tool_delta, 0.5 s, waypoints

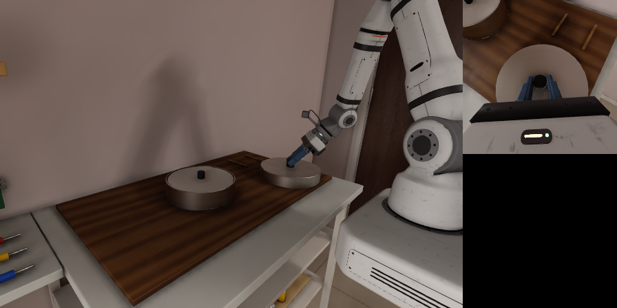R 220 287 853, -65 75 9, 14 0 99, 27. Camera 357, 1 30 95, 100 -4 0

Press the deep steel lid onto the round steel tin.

R627416525516500483490
